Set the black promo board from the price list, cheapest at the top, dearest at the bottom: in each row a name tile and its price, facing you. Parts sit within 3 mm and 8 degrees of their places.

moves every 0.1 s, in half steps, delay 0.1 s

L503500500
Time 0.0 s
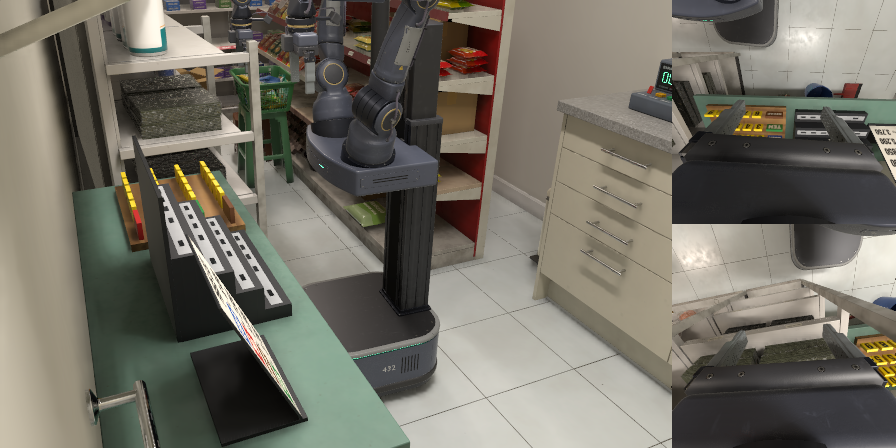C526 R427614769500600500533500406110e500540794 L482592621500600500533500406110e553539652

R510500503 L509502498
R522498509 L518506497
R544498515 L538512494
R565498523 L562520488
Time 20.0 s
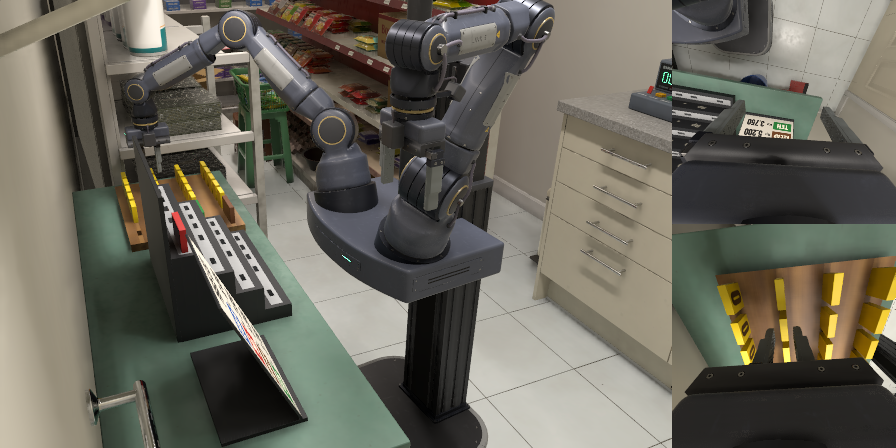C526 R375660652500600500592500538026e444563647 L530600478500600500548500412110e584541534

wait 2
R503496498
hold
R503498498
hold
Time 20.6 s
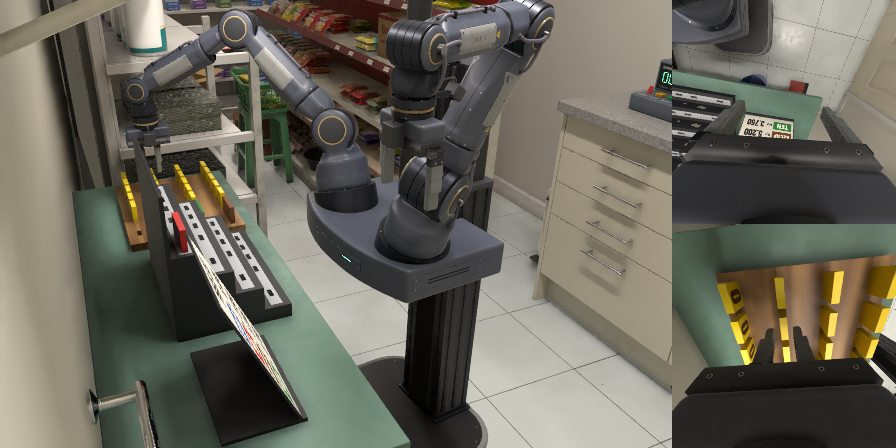C526 R375659651500600500592500538026e444563647 L530600478500600500548500412110e584541534

hold
R503510500
R503522500
R501524502
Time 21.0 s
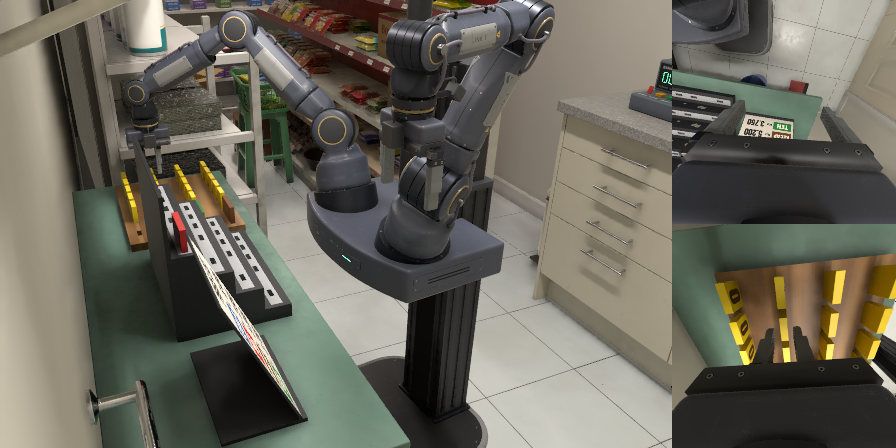C526 R376661651500600500592500538026e444563647 L530600478500600500548500412110e584541534

R500516500
R503508500
R503502500
hold
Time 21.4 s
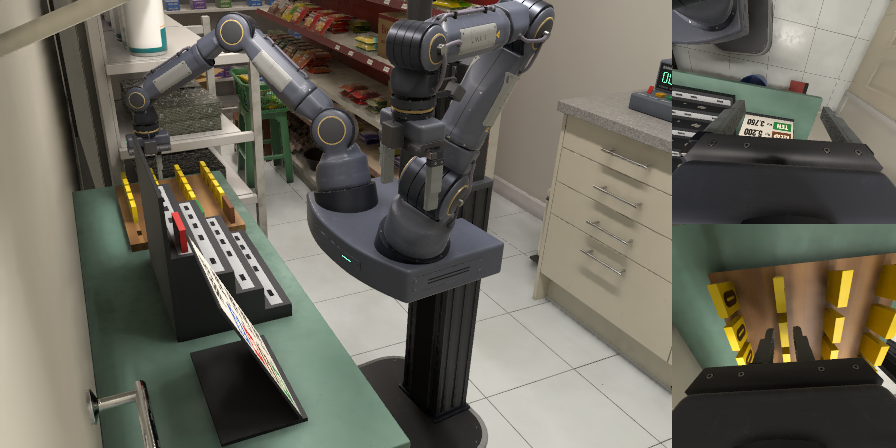C526 R375665651500600500592500538026e442565647 L530600478500600500548500412110e584541534

R503498500500500500474
hold
hold
hold
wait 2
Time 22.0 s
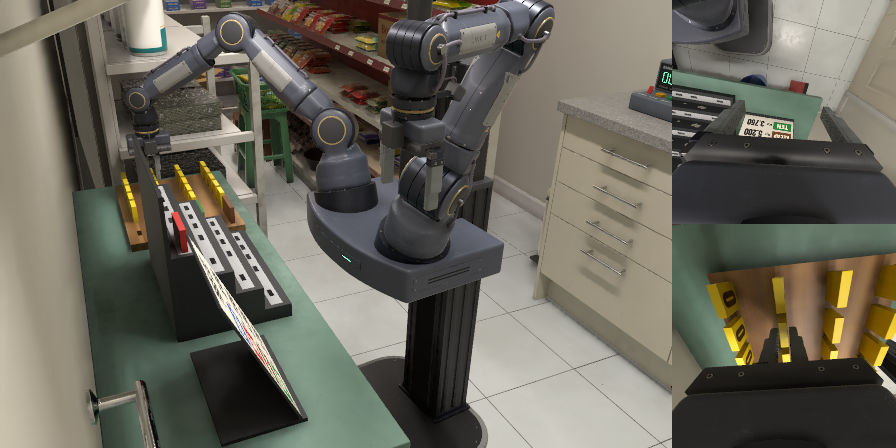C526 R376665651500600500592500538011e442565647 L530600478500600500548500412110e584541534

hold
hold
R502480499
R502456499
R503426498
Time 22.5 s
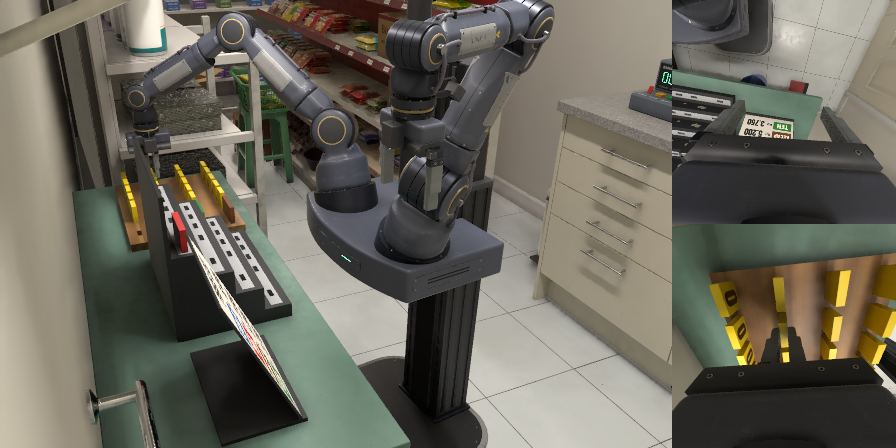C526 R375662651500600500592500538011e442564647 L530600478500600500548500412110e584541534

R506408491
R515412464
R527432437
R535450421
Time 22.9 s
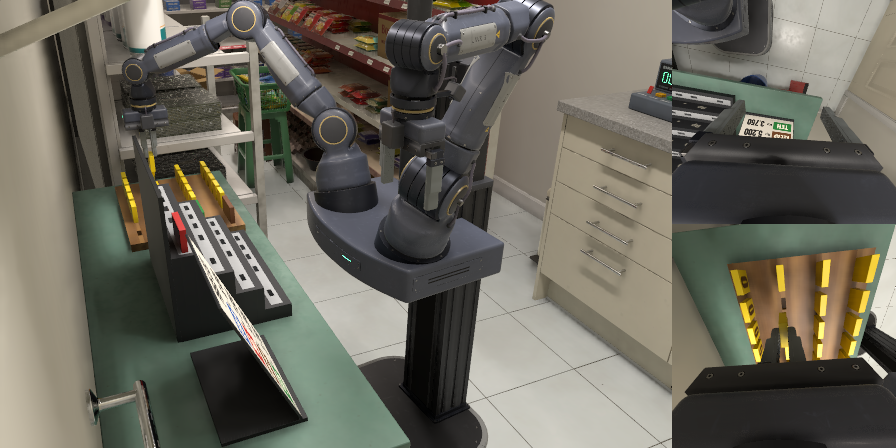C526 R378643644500600500592500539011e451555644 L530600478500600500548500412110e584541534

R540456410
R540460407
R537462407
R539462405
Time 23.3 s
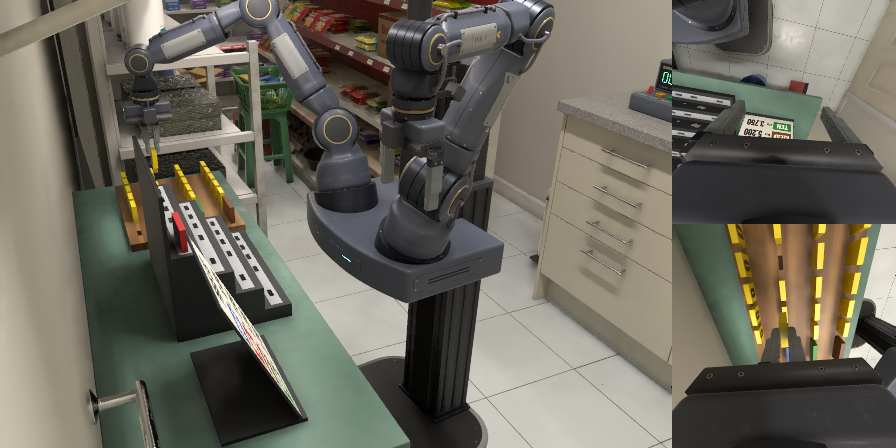C526 R386634623500600500592500538011e458549640 L530600478500600500548500412110e584541534

R542462406
R540460404
R539460405
R538460408
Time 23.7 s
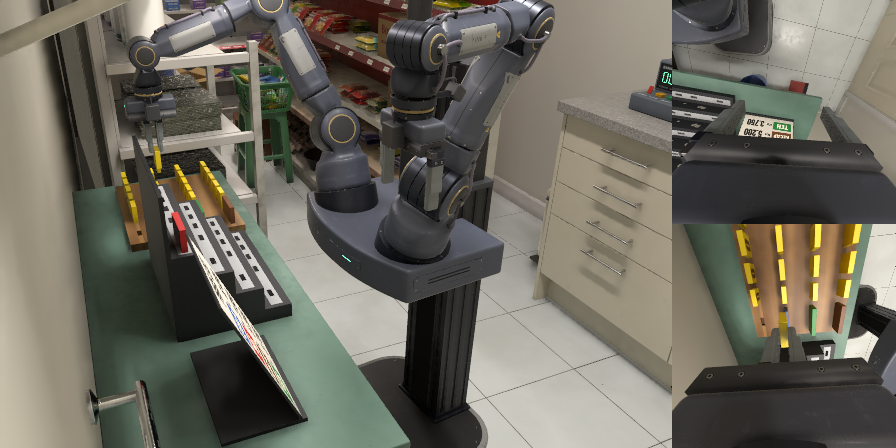C526 R395626602500600500592500538011e462546636 L530600478500600500548500412110e584541534

R539460405
R537464407
R538468404
R536478402
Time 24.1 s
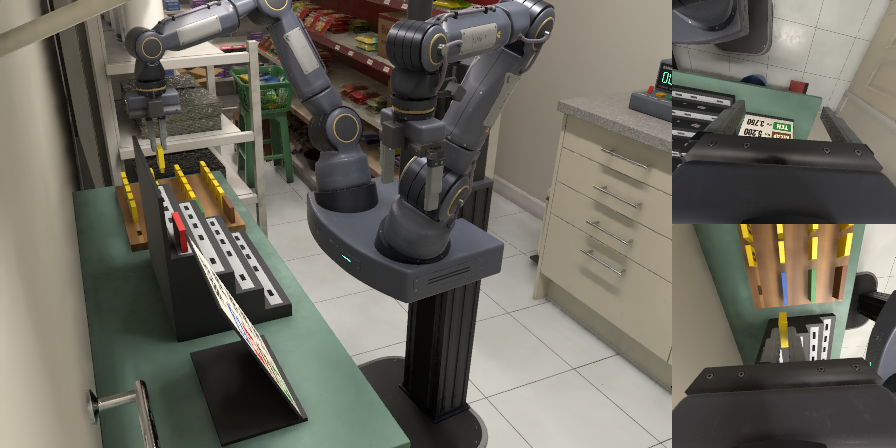C526 R402619584500600500592500538011e463545632 L530600478500600500548500412110e584541534

R535486398
R534492399
R532494400
R533494397
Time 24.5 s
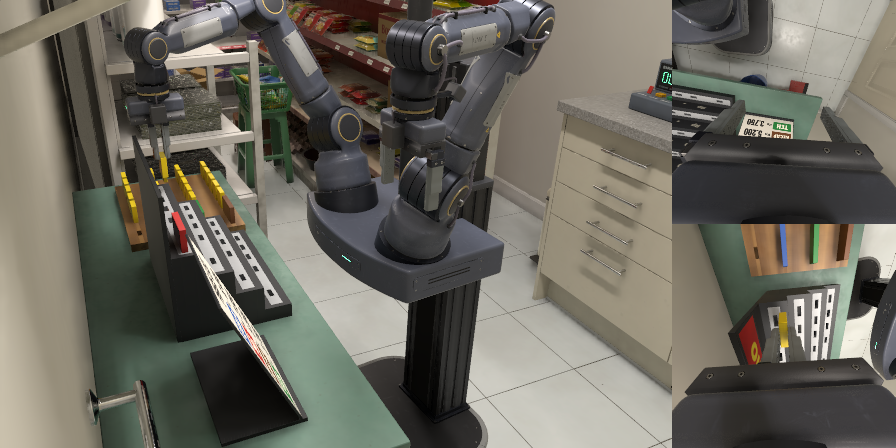C526 R409616562500600500592499538011e460546622 L530600478500600500548500412110e584541534

R531494399
R533492395
R532494400
R528498414
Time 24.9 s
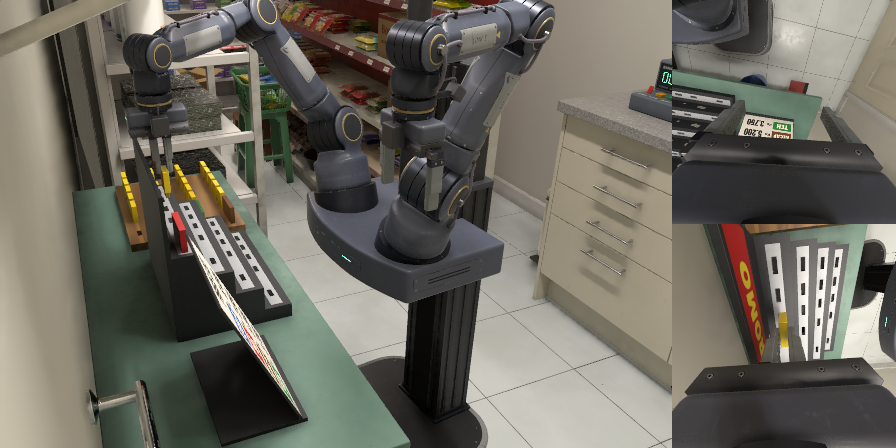C526 R416615538501600500592499538011e456550607 L530600477500600500548500412110e584541534

R522502430
R514512459
R505520486
hold
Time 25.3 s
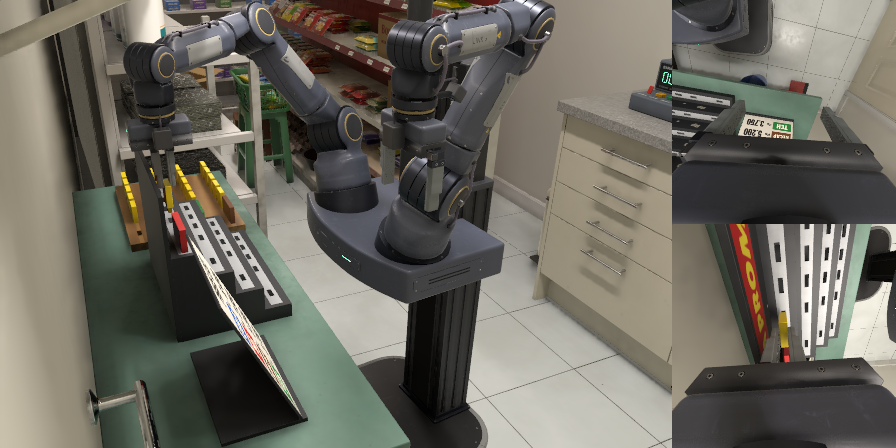C526 R420617525500600500592500538011e455554595 L530600477500600500548500412110e584541534

R500504503
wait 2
R502498503
hold
R501504502
R502514503
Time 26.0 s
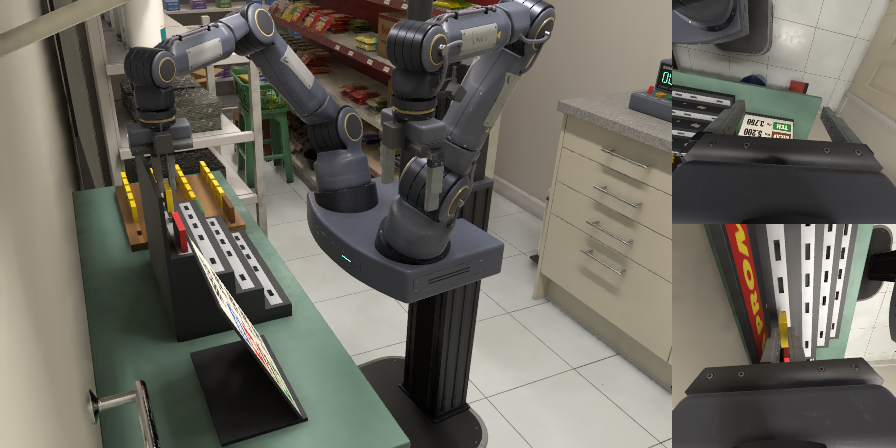C526 R420618525500600500592500538011e455554595 L530600477500600500548500412110e584541534

R502520503
R502520503
R500518503
R501516502
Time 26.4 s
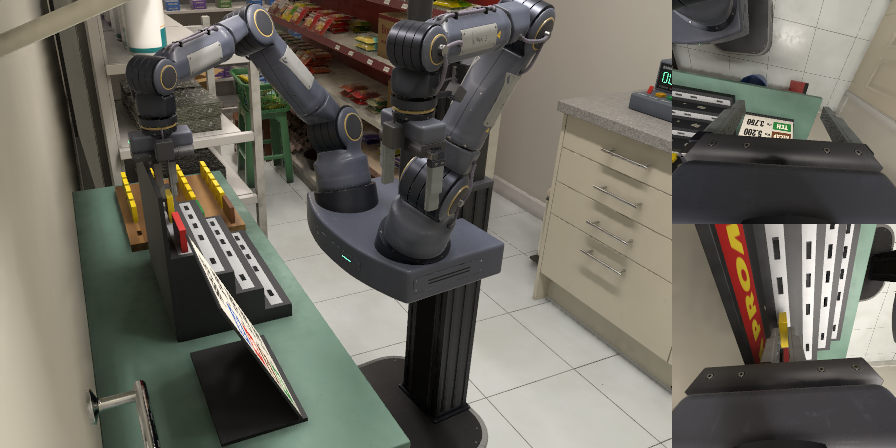C526 R420622526500600500592500538011e455554595 L530600477500600500548500412110e584541534

R501512502
hold
hold
hold
hold
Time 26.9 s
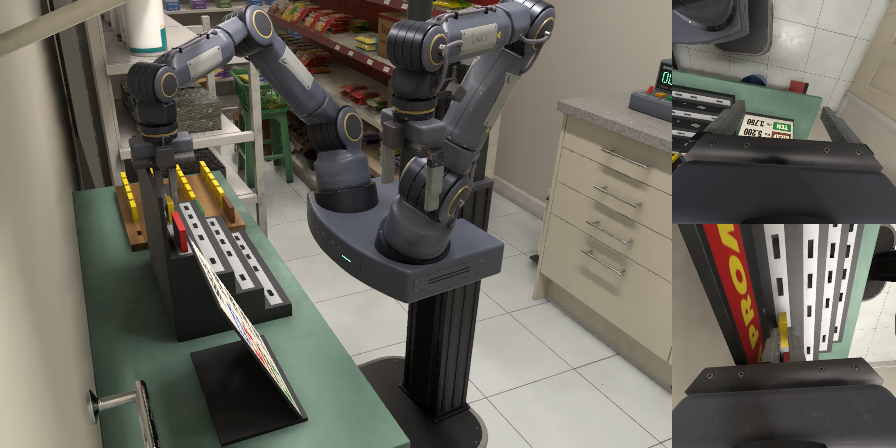C526 R420625526501600500592500538011e454555595 L530600477500600500548500412110e584541534

R501500504
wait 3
R501500504501500502510
R501500504501500502507
hold
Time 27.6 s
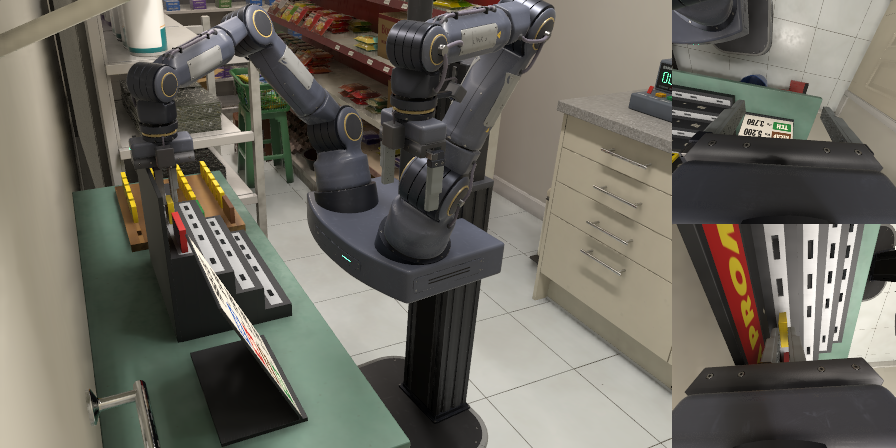C526 R420625526500600500592500538011e454555595 L530600477500600500548500412110e584541534

hold
R501500502
hold
hold
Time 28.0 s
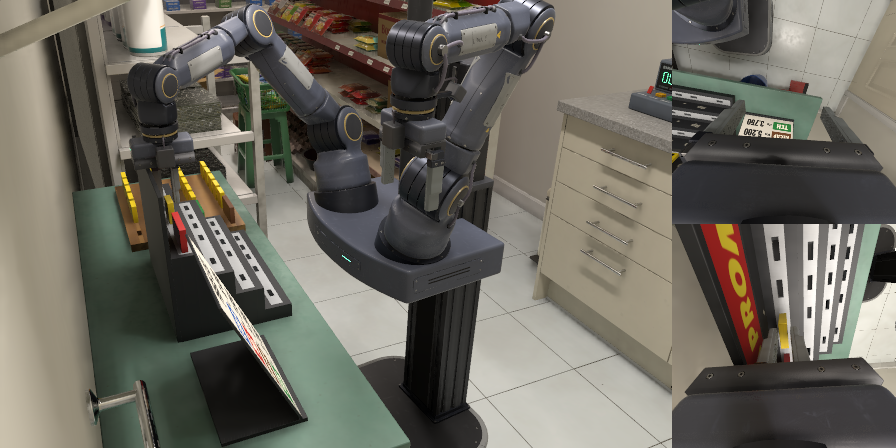C526 R420625526500600501592500538018e454555595 L530600477500600500548500412110e584541534

hold
R501482502
R500468507
R500468533
R497480560
